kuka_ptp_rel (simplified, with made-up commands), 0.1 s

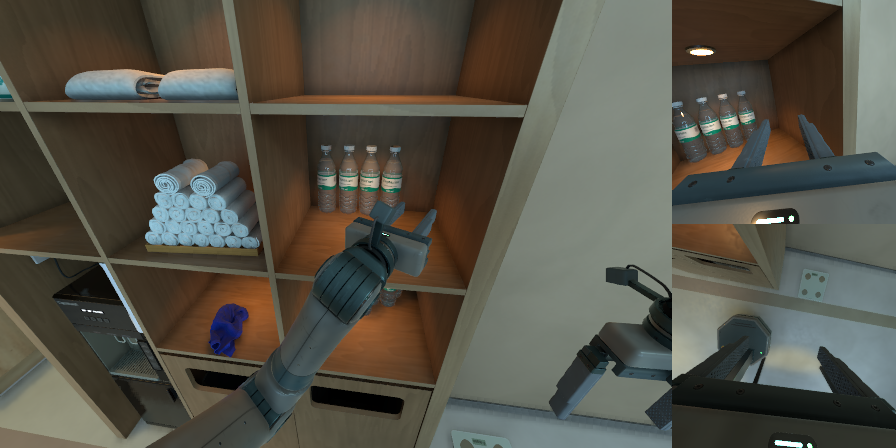R joints -21 115 20 138 -77 71 -125, 383 -385 1204, 0 0 -100, 0 -100 0, 128. L joints 44 -6 -39 131 -5 -82 23, 617 -107 1412, 88 -48 0, -48 -88 0, 53. Torso joints 886. Base. Head 6 29. Camera 145 6 1638, 87 9 -48, 10 -99 0

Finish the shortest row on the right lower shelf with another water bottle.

L: PTP_REL {A1 1.15, A2 0.08, A3 1.38, A4 -3.46, A5 0.68, A6 2.39, A7 0.00}
